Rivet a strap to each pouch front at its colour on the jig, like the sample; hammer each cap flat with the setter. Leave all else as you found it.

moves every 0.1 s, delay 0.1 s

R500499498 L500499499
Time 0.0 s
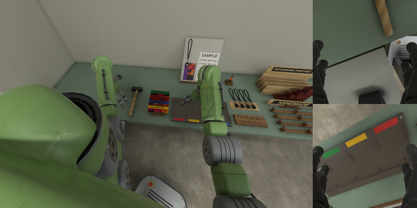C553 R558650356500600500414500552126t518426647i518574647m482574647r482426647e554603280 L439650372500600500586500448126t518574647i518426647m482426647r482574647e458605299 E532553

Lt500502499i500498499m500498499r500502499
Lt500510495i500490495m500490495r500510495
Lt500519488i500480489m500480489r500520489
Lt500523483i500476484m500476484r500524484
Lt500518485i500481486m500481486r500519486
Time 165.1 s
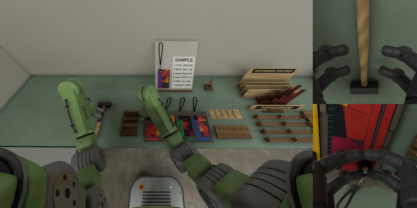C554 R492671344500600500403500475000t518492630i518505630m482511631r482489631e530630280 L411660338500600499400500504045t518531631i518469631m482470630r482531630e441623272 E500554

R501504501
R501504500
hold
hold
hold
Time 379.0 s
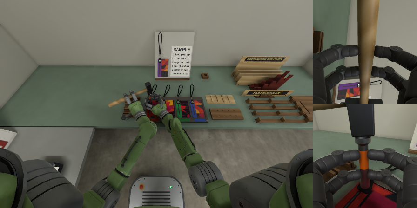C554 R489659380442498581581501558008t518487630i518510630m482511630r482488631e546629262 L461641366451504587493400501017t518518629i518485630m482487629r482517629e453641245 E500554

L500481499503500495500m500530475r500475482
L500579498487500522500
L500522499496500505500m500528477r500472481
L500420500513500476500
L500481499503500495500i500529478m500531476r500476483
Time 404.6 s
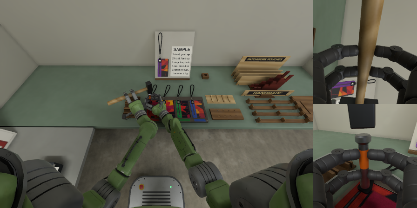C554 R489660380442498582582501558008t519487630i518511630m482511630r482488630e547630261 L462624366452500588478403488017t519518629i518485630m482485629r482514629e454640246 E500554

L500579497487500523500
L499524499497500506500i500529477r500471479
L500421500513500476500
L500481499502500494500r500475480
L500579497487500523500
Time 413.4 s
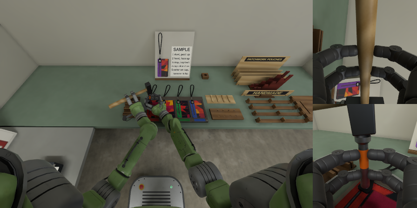C554 R489659380442498582582501558008t518487630i518510630m482511630r482488631e546630261 L462640366451500587493400496017t519517629i518485629m482486629r482515629e453642245 E500554

L500544498492500513500m500531477r500475481
L500568498489500519500m500527479r500472479
L499456499508501486500
L500439499510501481500
L500543499493500513500m500531476r500475480
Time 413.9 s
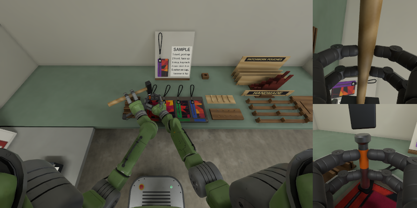C554 R489659380442498582582501558008t518487630i518510630m482511630r482488631e547630261 L462630366451501587483402491017t519518629i518485629m482484630r482513629e454641245 E500554

L500576499488500521500m500527478r500472478
L499478499504500493500
L500413499513500473500
L500411498514500473500m500530477r500475480
L500448497509500483500
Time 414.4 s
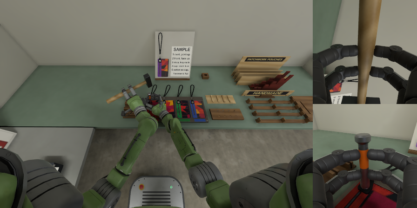C554 R489660379442498581582501558008t518487630i518510630m482511630r482488631e547630261 L462622366452501587475404487017t519517629i518485629m482485629r482514629e455640247 E500554

L500477499
hold
hold
hold
L500509500500500503500
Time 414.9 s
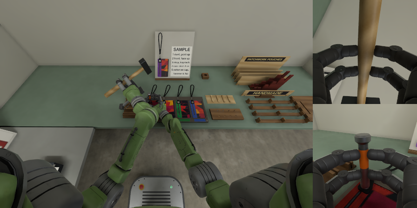C554 R489660380442498582582501558008t518487630i518510630m482511630r482488631e546630261 L462608366452501588462410480017t519517629i518485629m482485629r482514629e456638250 E500554

L500529501496500509500
L500586501487500525500
L500617500482500535500
L499524499496500506500
L500420499513500475500m500528479r500472479
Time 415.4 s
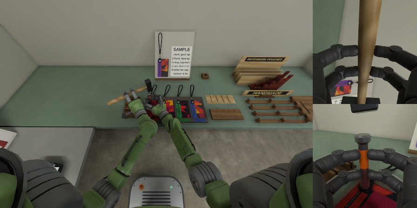C554 R489660380442498582582501558008t518487630i518511630m482511630r482488631e546630261 L462640367451499587495400496017t519517629i518485629m482486629r482516629e453642245 E500554

Rt500507495m501485490r501516491 L501480498503500494500i500529478r500475481
L500578498487500523500
L499523499496500505500r500471479
L500420500513501476500
L500481499503501495500r500475481
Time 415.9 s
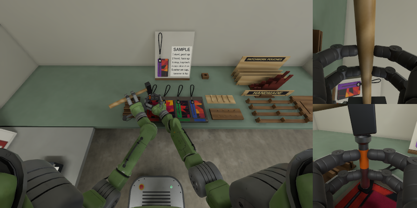C554 R489659380442498582582501558008t518487630i518511630m482511630r482488631e546630261 L462637366451500587490401494017t519518629i518485630m482484630r482514629e454641245 E500554

L500578498487500523500
L499523499496500505500i500530477r500471479
L500421500513500476500
L500482498503500495500i500529477m500530477r500475480
L501579497487500523500
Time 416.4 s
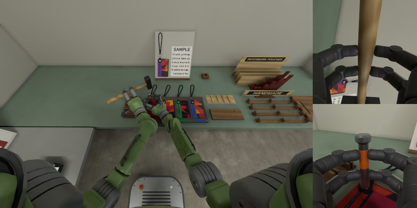C554 R489660380442498582582501558008t518487630i518511630m482511630r482488630e547630261 L462624366452499588478403487017t519518629i518485630m482485630r482514629e454640246 E500554

L499523499497500505500m500526478r500471478
L500420500513500476500
L500481499502500494500m500530478r500475482
L500579498487500522500
L499524499497500506500m500527479r500471479
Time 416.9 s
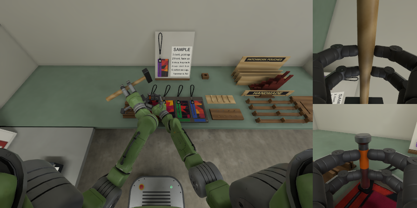C554 R489660380442498582582501558008t518487630i518511630m482511630r482488631e546630261 L462626367452500588481402489017t519517629i518485630m482487629r482517629e454640247 E500554

L500421500513501477500
L500481498502500494500m500530477r500475481
L500579497487500522500
L499523499497500506500m500526478r500471478
L500421500513500476500
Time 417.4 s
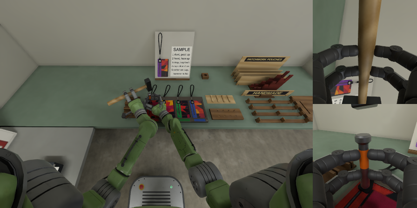C554 R489660380442498582582501558008t518487630i518511630m482511630r482488631e546630261 L462640366452500587494400497017t519517629i518485630m482486629r482515629e453642246 E500554

L500482499503500494500i500529478m500530478r500475481
L500579498487500523500
L499523499497500506500r500471479
L500421500513500476500
L500482498502500494500m500530477r500475481
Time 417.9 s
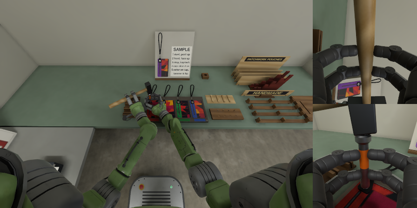C554 R489659380442498582582501558008t518487630i518511630m482511630r482488630e546630261 L462636367452499588491401494017t519518629i518485630m482484630r482514629e454641245 E500554

L500579497487500523500
L499523498497500506500i500530477m500527479r500471479
L500421500513501476500
L500482499503500494500m500530477r500475481
L500579498487500523500
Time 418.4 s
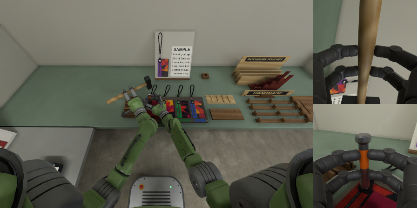C554 R489660379442498581582501558008t518487630i518511630m482511630r482488630e547630261 L462624366452500588478403488017t519518629i518485630m482485630r482514629e454640246 E500554

L500523499497500506500m500527478r500471478
L500421500513500476500
L500482498502500494500i500529478r500475481
L500578497487500523500
L499523499497500506500m500526479r500471479
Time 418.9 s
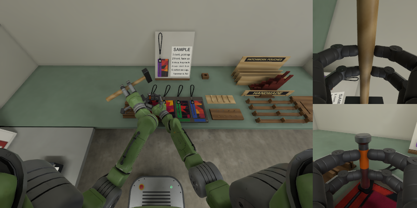C554 R489660380442498582582501558008t518487630i518511630m482511630r482488631e546630261 L462626367452500588481402490016t519517629i518485630m482487629r482517629e454640247 E500554

L500420500514500476500
L500482499503500494500m500530477r500475481
L500579498487500523500
L499523499496500506500i500530477m500527479r500471479
L500421500513501476500
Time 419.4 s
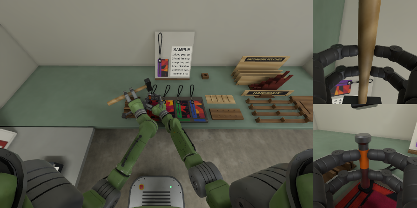C554 R489660380442498582582501558008t518487629i518511630m482511630r482488631e546630261 L462640367451500587495400497017t519517629i518485630m482486629r482515629e453642246 E500554

L500481498503500494500m500530477r500475481
L500581497487500523500
L500538498494500510500m500526478r500471479
Rt500506497i501485490m501484490 L500430500511500479500
L500405499515500471500
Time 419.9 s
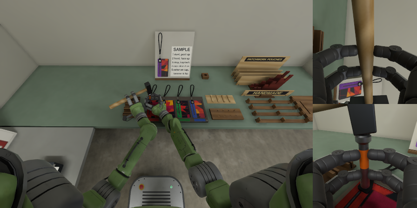C554 R489660380442498582582501558008t518487630i518511630m482511630r482488630e546630261 L462639366452499588493400495017t519518629i518485630m482486630r482515629e453641245 E500554

L500426498512500477500m500529477r500474480
L500463498506500488500
L500487500
L499498500
hold
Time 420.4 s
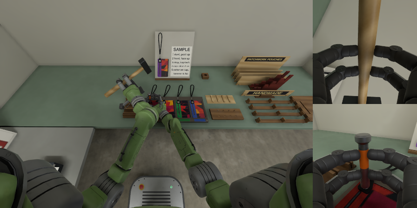C554 R489660380442498582582501558008t518487630i518511630m482511630r482488631e546630261 L462608366452501588462410480017t519518629i518485630m482485629r482515629e457638251 E500554

hold
L500499499501500499500
L501505499500500501500
L501516498499500504500
L501557499492500516500
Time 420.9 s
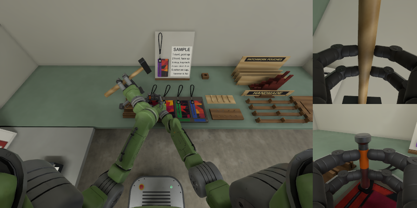C554 R489660380442498582582501558008t518487630i518511630m482511630r482488631e546630261 L462609366452500588464409480017t519518629i518485630m482485629r482515629e456638250 E500554

L501616500481500534500
L500581499487500523500
L500453499508501485500
L500438498509501481500
L500540498493500512500t500481486r500476482
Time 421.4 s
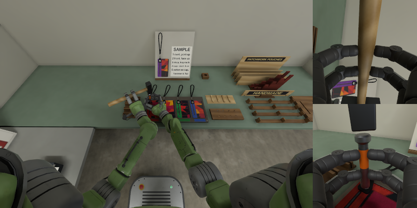C554 R489660380442498582582501558008t518487630i518510630m482511630r482488630e547630261 L462631366452500588484402491017t519518629i518485630m482484629r482513629e454641245 E500554

L499566499490499518500m500527479r500472480
L500454500508500486500
L500438499509500481500
R501504497 L501541499493500513500i500529477m500531477r500476482
L500566498490500519500m500527479r500472480
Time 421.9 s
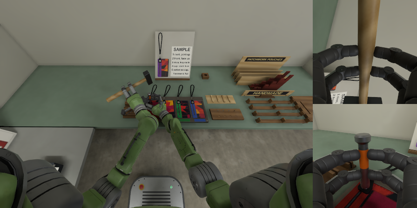C554 R489660380442498582582501558008t518487630i518510630m482511630r482488631e547630261 L463623366452500588478403487016t518517628i518485630m482487629r482516629e454640247 E500554

L499454500508501486500
L499440499509500481500
L500542499493500513500m500531477r500476482
L500567498490500519500t501481487m500527478r500472479
L500456500508500486500
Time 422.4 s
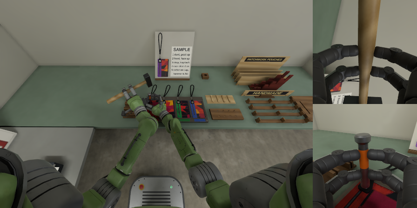C554 R489660380442498582582501558008t518487630i518510630m482511630r482488631e546630261 L462635367452500587489401494016t518517628i518485630m482486629r482515629e454641246 E500554

L500440499509500482500
L501542499493500513500m500531477r500476482
L500567498489500518500m500528479r500472480
L499455500508500486500
L499440499509500482500
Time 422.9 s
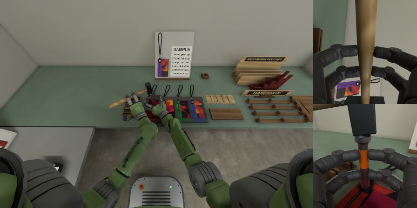C554 R489660380442498582582501558008t518487630i518510630m482511630r482488631e546630261 L462640366452500588493400496016t518517628i518485629m482486629r482515629e453642245 E500554

L500542499493500513500m499531477r499476482
L500567498490500519500r499472479
L500455500508501486500
L500441499509501482500
L500543498493500513500i499529477m499531477r499476482
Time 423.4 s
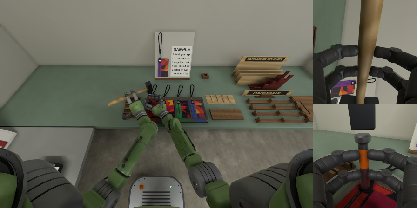C554 R489660379442498581581501558008t518487630i518510630m482511630r482488630e547630261 L462630366452500588483402490016t518517628i518485630m482483630r482513629e454641245 E500554

L499568498489499519500i499529477m499527478r499472479
L500456500508500486500
L500440500509500482500
L501542499493500513500i499529477m499531477r499476482
L500567498489500519500i499530477m499528478r499473480
